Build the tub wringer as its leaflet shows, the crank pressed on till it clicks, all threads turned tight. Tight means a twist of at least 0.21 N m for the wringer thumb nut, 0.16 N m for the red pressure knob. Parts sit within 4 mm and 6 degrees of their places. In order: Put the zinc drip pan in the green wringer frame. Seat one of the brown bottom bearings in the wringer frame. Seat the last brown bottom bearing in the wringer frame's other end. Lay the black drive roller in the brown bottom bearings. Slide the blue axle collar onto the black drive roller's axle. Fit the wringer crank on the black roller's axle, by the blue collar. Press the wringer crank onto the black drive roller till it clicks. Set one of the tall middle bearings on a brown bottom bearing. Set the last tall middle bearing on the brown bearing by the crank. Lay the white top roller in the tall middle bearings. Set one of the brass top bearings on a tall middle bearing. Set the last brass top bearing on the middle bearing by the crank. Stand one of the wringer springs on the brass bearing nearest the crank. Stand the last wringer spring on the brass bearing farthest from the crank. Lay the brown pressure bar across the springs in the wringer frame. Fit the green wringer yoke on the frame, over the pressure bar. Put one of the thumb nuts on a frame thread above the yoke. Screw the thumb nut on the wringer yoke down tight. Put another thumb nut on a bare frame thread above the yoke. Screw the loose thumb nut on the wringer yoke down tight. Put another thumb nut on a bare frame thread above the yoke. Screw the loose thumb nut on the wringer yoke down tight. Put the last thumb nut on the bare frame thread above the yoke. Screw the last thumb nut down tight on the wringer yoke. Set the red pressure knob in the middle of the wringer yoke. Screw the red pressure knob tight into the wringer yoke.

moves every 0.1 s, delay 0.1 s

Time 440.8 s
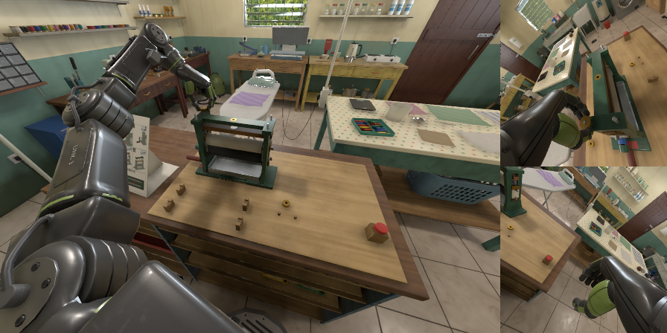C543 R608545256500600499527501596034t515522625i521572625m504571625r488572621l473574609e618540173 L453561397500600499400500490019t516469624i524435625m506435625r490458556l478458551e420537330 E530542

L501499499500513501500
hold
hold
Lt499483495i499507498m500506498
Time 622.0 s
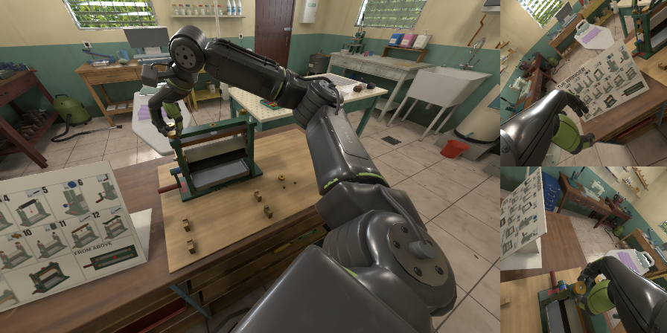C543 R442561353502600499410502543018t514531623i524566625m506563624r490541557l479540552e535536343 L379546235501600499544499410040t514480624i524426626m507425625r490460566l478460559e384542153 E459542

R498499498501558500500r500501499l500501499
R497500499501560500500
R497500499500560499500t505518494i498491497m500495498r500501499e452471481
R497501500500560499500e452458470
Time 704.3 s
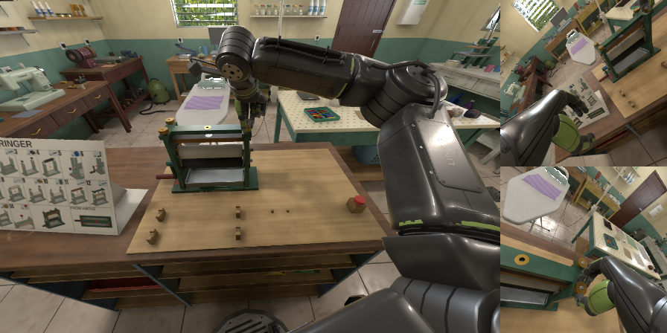C543 R494562362500600498538502592018t514531623i524566625m506564624r490542556l478541551e558522320 L391546279501600499506499400040t514480624i524426626m507425625r490460566l478460559e365542200 E482542

R500500500501561499500e437475483
R500500501501557499500t504515495i499491498m500494498e444497491
R501500501501536500500t501505498i500497499m500498499
Rt499498500i500501500m500501500
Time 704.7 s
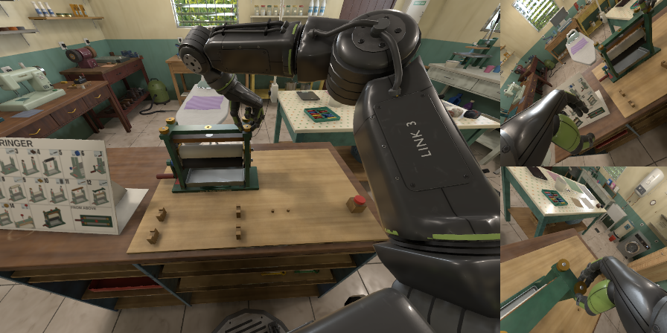C543 R494561362501600498595500530018t515532623i524566625m505564624r490543556l478541551e534511315 L391546279501600499506499400040t514480624i524426626m507425625r490460566l478460559e365542201 E482542

R502500500t500496500i500502500m500502500
Rt500497500i500503500m500503500
hold
R501499500500497500500t500498500i499500500r500500501
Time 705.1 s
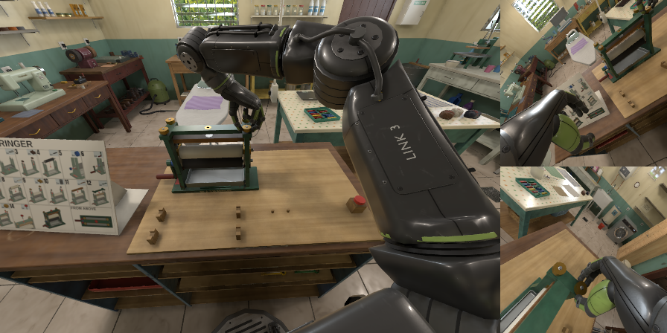C543 R494562362500600499598500519024t514529623i524569625m505566625r490543556l478541551e531512315 L391546279501600499506499400040t514480624i524426626m507425625r490460566l478460559e365542200 E482542

R502499499500476500500t501497500i500499500m500501500r500499502l501498503e517490496
R503499499500453500500t501497501i500499500r500497503l501497503
R503498498500443501500m501501500r500498503
R503497498500441501500l500500502e554494497
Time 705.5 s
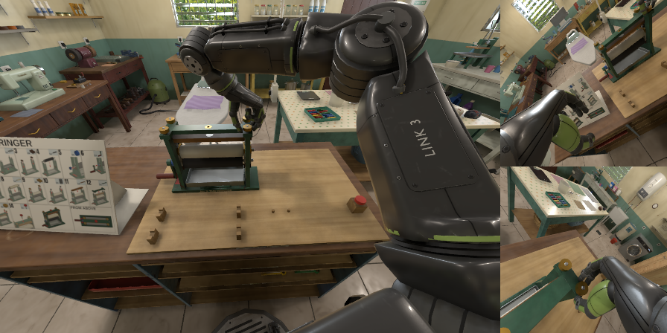C543 R494562362501600498585500552028t515526623i524569625m505568625r490541558l479539553e540508313 L392546279501600499506499400040t514480624i524426626m507425625r490460566l478460559e366542200 E482542

R502498499501441501500r500500502l500500502
R501499499500441501500t500499500i500501500r500500502l500501504e556511498
R502499499500442501500r500500502
R502498500500443501500r500500502
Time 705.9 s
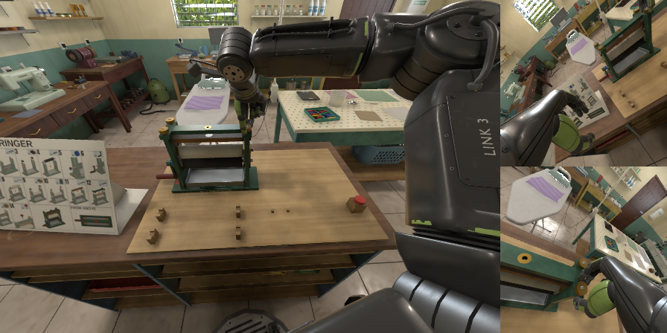C543 R494562362501600498514501599029t515525624i524569625m506569625r490540561l478539556e563509313 L391546279501600499506499400040t514480624i524426626m507425625r490460566l478460559e365542201 E482542

R503499500500447501500r500500502l500500502e536527501
R503499500500451501500m500500501r500500502
R502499500500453501500r500500502
R501499501500452501500r500500502e504537514
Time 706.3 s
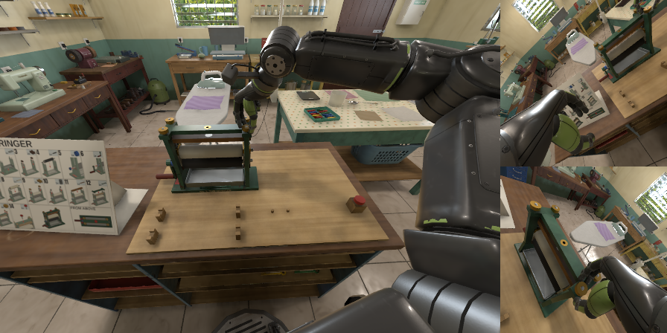C543 R494561362502600499439502579031t515524624i524570625m506569625r490540563l478539559e579520313 L391546279501600499506499400040t514480624i524426626m507425625r490460566l478460559e365542200 E482542

R501499502499452501500r500500502e490545521
R502501502499449500500e475547524
R502501500500445500500t500503500i500498500m500496499
R501501499500442501500t500504500i500496500m500494499
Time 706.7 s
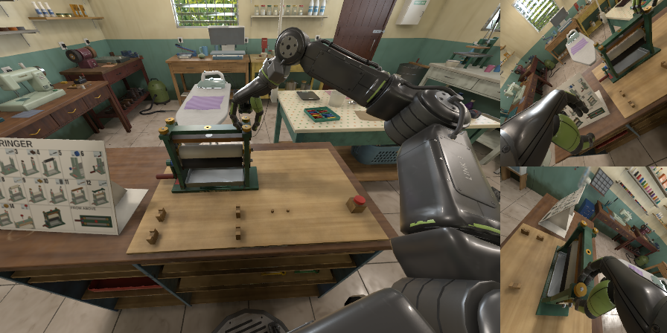C543 R494561362502600499402502518031t515524624i524570625m506569626r490540566l478539559e575537321 L391546279501600499506499400040t514480624i524426626m507425625r490460566l478460559e365542200 E482542

R500499499500442501500t500504500m500495500
R500499498500460500500t500504500i500499500m500501500
R501499498500485499500t500501500m501500500
R503498498500517499500t501509498i499496499m500496498r500500499
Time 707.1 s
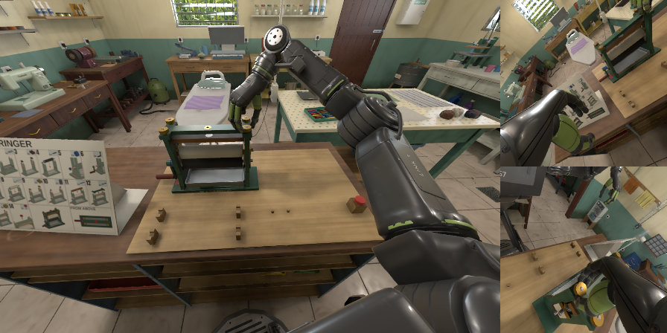C543 R494562362500600499416500446023t515527624i524567625m506565625r490540566l478539559e557540325 L391546279501600499506499400040t514480624i524426626m507425625r490460566l478460559e365542200 E482542

R503499499500543499500t502518495i499492498m499490497r500500497l501500497
R503499498501555500500t503524492i498489497m499488496
R502498498501556500500t504523491i498488496m499487495r500500497e543494486
R501498498500555501500t504525490i498485496m500485494r500500497l501501498
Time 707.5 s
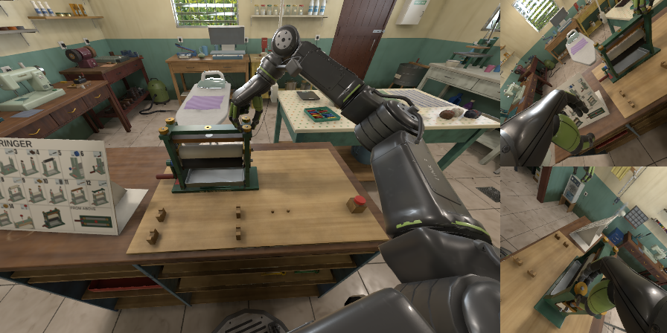C543 R495562362502600499400502491019t514531624i524566625m506565625r490540563l479539557e569542323 L391546279501600499506499400040t514480624i524426626m507425625r490460566l478460559e365542200 E482542

R500499498500553501500t504523491i498486496m500486494l501501498
R500499497501552500500t503521493i498487496m500487495r500500497l500500498
R500499497501553500500t503519494i498489497m499488496r500500497l500500498
R500499498500554500500t503516494i498490497m500490496l500500498e486478500
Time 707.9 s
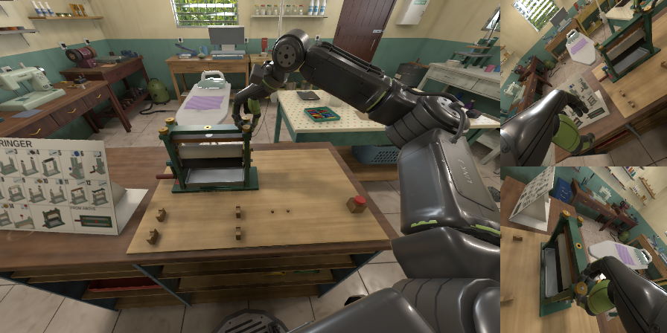C543 R494562362502600499423502564018t514531624i524565625m506564625r491540560l479540554e579536319 L391546279501600499506499400040t514480624i524426626m507425625r490460566l478460559e365542200 E482542

R500499498500556500500t503515496i499491498r499501498l500501498
R500499498501558499500t503513496i499492498m500491497
R499500498501560499500r500501499l500501499e452479506
R499500498500560499500t503512497m499492497r500501499l500501499e447471500
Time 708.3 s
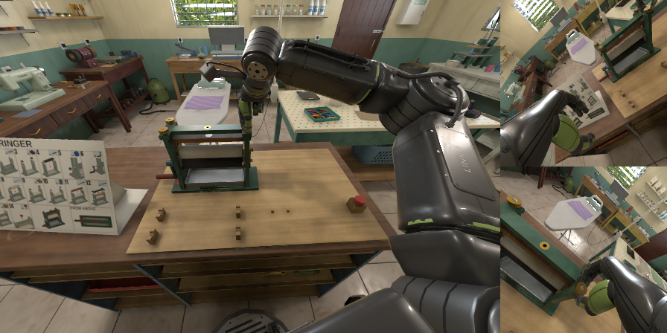C543 R494562362501600498495502600019t514531624i524565625m507564625r490541558l479541552e569527320 L391546279501600499506499400040t514480624i524426626m507425625r490460566l478460559e365542200 E482542

R499501498500560499500e443461490
R500501499500560499500r500501499e439460483
R500500499500561499500e436473482
R500500500501557499500e443494490
